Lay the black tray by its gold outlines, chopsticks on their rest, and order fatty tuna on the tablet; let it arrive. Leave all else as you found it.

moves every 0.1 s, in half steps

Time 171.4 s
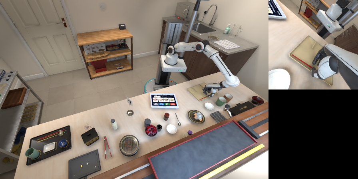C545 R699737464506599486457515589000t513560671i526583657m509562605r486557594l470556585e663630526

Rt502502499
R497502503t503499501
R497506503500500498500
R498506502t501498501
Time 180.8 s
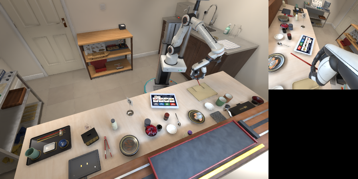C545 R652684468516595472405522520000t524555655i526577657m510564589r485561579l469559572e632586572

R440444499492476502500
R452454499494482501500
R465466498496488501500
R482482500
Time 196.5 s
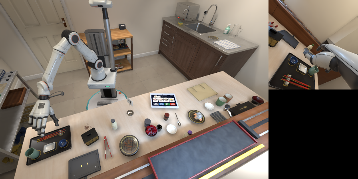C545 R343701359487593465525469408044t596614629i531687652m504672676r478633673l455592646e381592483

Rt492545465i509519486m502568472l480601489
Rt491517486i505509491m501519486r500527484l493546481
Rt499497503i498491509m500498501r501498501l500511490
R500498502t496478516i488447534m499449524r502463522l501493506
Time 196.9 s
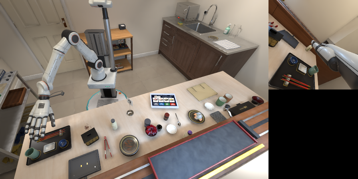C545 R343701359487593465525469408038t587643607i536697645m506708654r476694649l442667628e381592484

Rt483460520i487403538m500379506r505404515l508449520
Rt466446510i494396518m503372454r509373465l520399497
Rt452441491i500429499m504422433r508411428l522406454
Rt468461490i502466494r504468442l506449444
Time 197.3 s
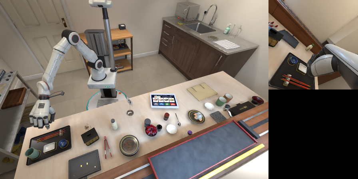C545 R343701359486593465525469408000t542573619i524575679m509563616r486558608l462556607e381592484

Rt484482495i501487496m501496487l506490468
Rt495496499i500494498m500499493r500500492l504499491
R505498503t498497498l502501494
R522498511500500498500t498498498i500498499
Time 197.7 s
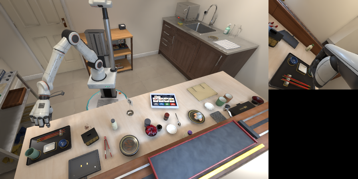C545 R343701359487593465525469408000t532564616i524567677m509562607r486557595l468554588e381592484

R543498520t498499498i500501500m500500499r500500499
R567496530501500496500i500501501
R582494536505498495500i500499500
R593494542507498495500i500498500
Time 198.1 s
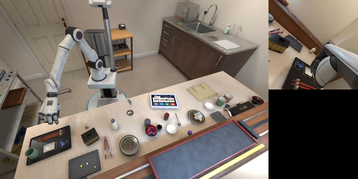C545 R356701365489593466525469408000t530563614i525567677m509562606r486557594l468555585e387589490

R596492546507498493500i500501500
R596490548509498493500
R597488550511498492500
R595486550511498492500i499502501
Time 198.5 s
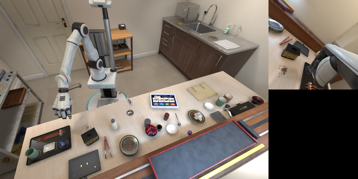C545 R378699375494596471524473407000t530562614i525565676m509562606r486557594l468555585e396585502

R593486553511498492500
R593484555511498492500
R589482555511500494500i500502501
R583482552511500494500
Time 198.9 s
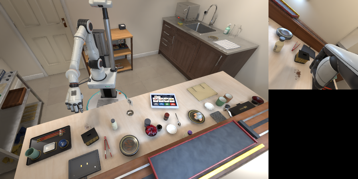C545 R400695388498598479523480405000t530563614i525567677m509562606r486557594l468555585e401583516

R576484549510498497500
R572484548510498497500
R570482546508498497500
R567482544508498497500
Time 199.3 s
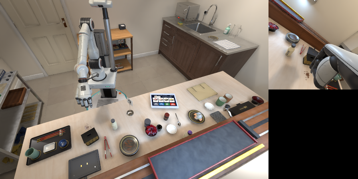C545 R416692399500599483523484404000t530563614i525568677m509562606r486557594l468555585e402584529

R566482545505500495500
R567482544503500495500
R568482546504498497500
R572480550504498497500
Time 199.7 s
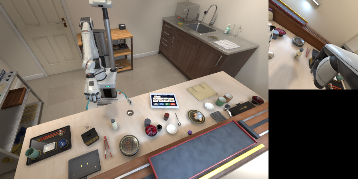C545 R431688409502599485523485404000t530563614i525568677m509562606r486557594l468555585e398586539

R577480553
R579480555503500495500
R585480556
R590480557
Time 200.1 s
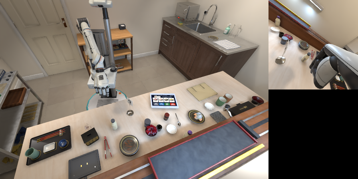C545 R448684421504599486523485404000t530563614i525568677m509562606r486557594l468555585e387589545

R592480557502498498500
R594482556503498495500
R587486551
R555492532
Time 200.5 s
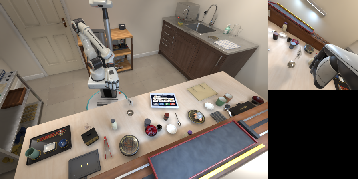C545 R467680433506599486523485404000t530563614i525568677m509562606r486557594l468555585e379589539

hold
hold
R498502500
hold
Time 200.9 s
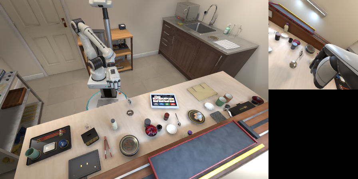C545 R468680433506599487523486404000t530563614i525568677m509562606r486557594l468555585e379589538

R505498503
R540494520500500498500
R575490541
R594490548
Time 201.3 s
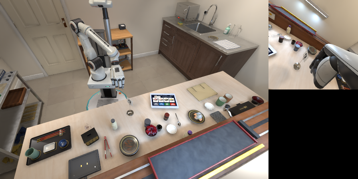C545 R479679439507599487523485404000t530563614i525568677m509562606r486557594l468555585e379587533

R600494547502498498500
R602498543
R601502539
R602506535504498497500
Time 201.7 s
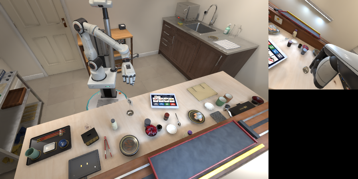C545 R498678447507599487523486404000t530563614i525568677m509562606r486557594l468555585e391584521

R604510531503498495500
R603514523501500494500
R602518519501500494500
R603522515498498490500
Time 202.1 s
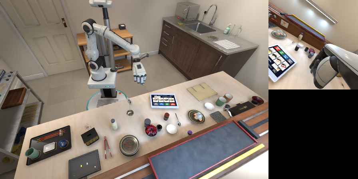C545 R521682453509599488522486404000t530563614i525568677m509562606r486557594l468555585e410584515

R601526509498498486500
R598532503497498482500
R597536497497498478500
R596540491494498477500
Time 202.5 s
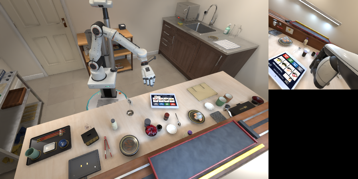C545 R546689454522597486521481404000t530563614i525568677m509562606r486557594l468555585e428587512

R595542487494500477500
R591546484495500479500
R584552481497498478500
R560568483497498480500
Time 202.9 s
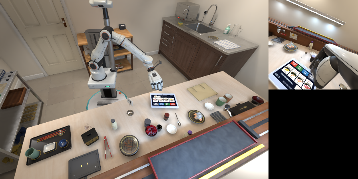C545 R567700451534592484519476405000t530563614i525568677m509562606r486557594l468555585e445595508

R532584487498498484500
R511590494498500488500
R500588498498500490500
R496578501
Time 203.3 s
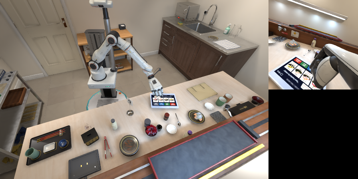C545 R570720450541590483518474405000t530563614i525568677m509562606r486557594l468555585e456603506

R496568499
R498548498
R496534501
R498516500
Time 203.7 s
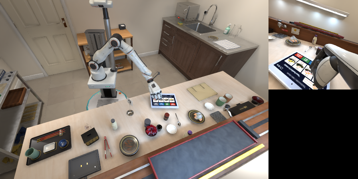C545 R570729449541590483518474405000t530563614i525568677m509562606r486557594l468555585e462608505

hold
hold
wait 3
R496500499
R494500499
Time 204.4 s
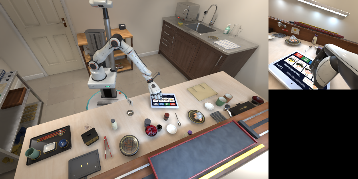C545 R570730449541590483517474405000t530563614i525568677m509562606r486557594l468555585e463609504

hold
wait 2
R500500502
R501504504
R499506506
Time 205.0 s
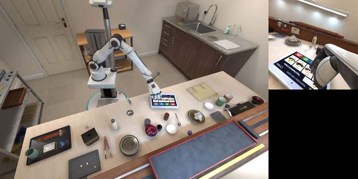C545 R570730449541590483517474405000t530563614i525568677m509562606r486557594l468555585e463609504

R499508506
R501508504
R500508502
R498508502
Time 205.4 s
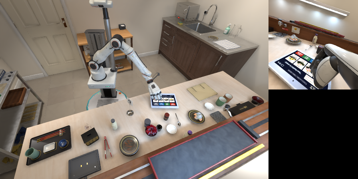C545 R570733450541590483518474405000t530563614i525568677m509562606r486557594l468555585e464610505

R498508502
R498506500
R498498500
hold
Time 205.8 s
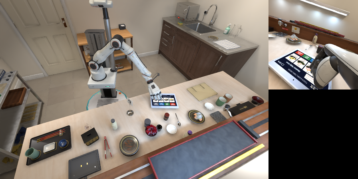C545 R570734451541589483517474405000t530563614i525568677m509562606r486557594l468555585e465611505

hold
Ri499499500
hold
hold
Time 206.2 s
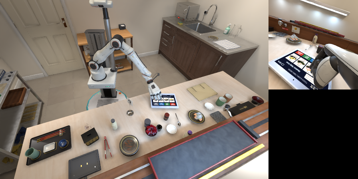C545 R570734451541589483518474405000t530563614i525567676m509562606r486557594l468555585e465611505

R504478497
R513460492i499502501
R539462480500500498500
R566480466500500498500i500501500
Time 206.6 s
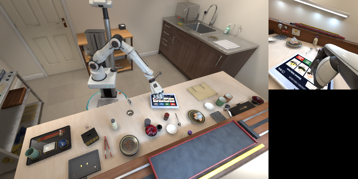C545 R576727448542589483517474405000t530563614i524568677m509562606r486557594l468555585e464610504

R581492459499500496500
R582496457497502494500
R571500461497502494500i500499500
R556504469i500500501
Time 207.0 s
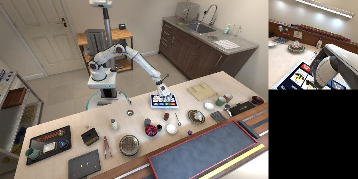C545 R593727439543588482516473405000t530563614i524568677m509562606r486557594l468555585e472621500

R539510480
R523516488
hold
R500502500
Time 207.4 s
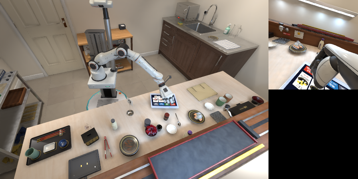C545 R597730437544588482516473405000t530563614i525566676m509562606r486557594l468555585e476627499

hold
hold
R498498500500500498500
R498502500
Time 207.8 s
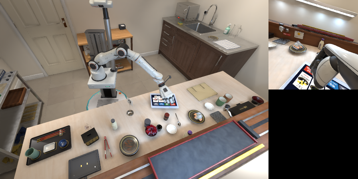C545 R597730437545587482515472405000t530563614i525566676m509562606r486557594l468555585e476627499

R500506500
R500510500
R500508500
R498508502
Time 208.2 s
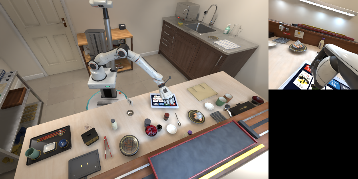C545 R598732437545588482516472405000t530563614i525566676m509562606r486557594l468555585e477628498

R498508502
R498510500
R498508500
R498498500
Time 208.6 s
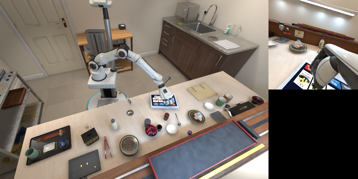C545 R598733437545587481515472405000t530563614i525566676m509562606r486557594l468555585e477629498

Ri499503501
hold
Ri499503501
hold
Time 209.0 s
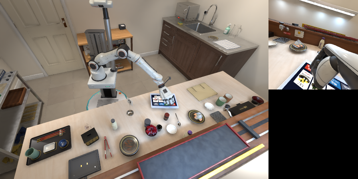C545 R598733437545587482515472405000t530563614i524568677m509562606r486557594l468555585e477629498

hold
R498496500
R498480500
R498458500
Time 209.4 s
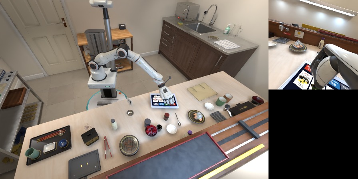C545 R598731437545587482515472405000t530563614i524569677m509562606r486557594l468555585e477628499

R496434501i500499500
R488420504
R466418513
R445420525
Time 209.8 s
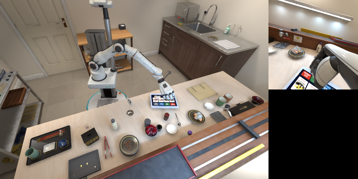C545 R593715439545587481515472405000t530563614i524568677m509562606r486557594l468555585e470618500

R432424529
R428430529
R430436529
R436442528
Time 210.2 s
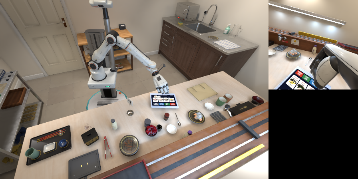C545 R578700445546587481515471405000t530563614i524568677m509562606r486557594l468555585e455603505

R445450523
R452458517
R462468514
R472476512
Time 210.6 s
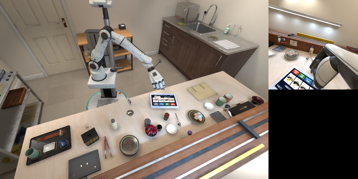C545 R569692449545587481515472405000t530563614i524568677m509562606r486557594l468555585e444595508

R485486506
hold
hold
hold
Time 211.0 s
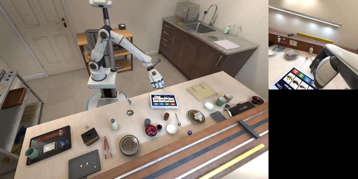C545 R568691449545587482515472405000t530563614i524568677m509562606r486557594l468555585e442594509

hold
Rt499500503i500504501m500500501
Rt499499521i499524505m499501516r500498506l500500501
Rt496477552i500546506m498515544r499501533l501497520
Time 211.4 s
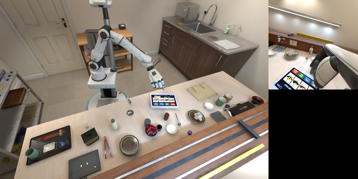C545 R568691449545587482515472405000t529563622i524577679m508561611r486556596l468555585e442594509

Rt493438557i503566500m497555564r497538570l498514554
Rt493427533i506547496m498581549r497577568l491560564
Rt497452507i505530494m499566521r498585535l491587536
Rt499480497i503512497m500532502l494569502
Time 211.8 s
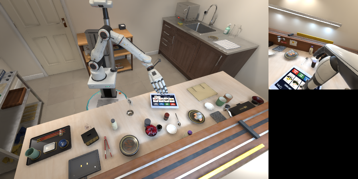C545 R568691449545587482516472405129t522491677i529643678m505640679r482629676l461613656e442594509

Rt500494498m500509499r500521497l501529492
Rl501510495
hold
Rl500503499
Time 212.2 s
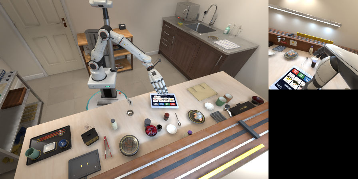C545 R568691449545587482516472405136t522485675i530649677m505649678r482649673l460646646e442594509

hold
Rl500501499
hold
hold
Rl500498501
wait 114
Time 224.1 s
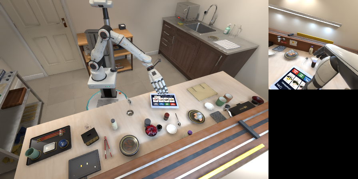C545 R568691449545587482515472405136t522485675i530649677m505649678r482649673l460644647e442594509

hold
hold
hold
hold
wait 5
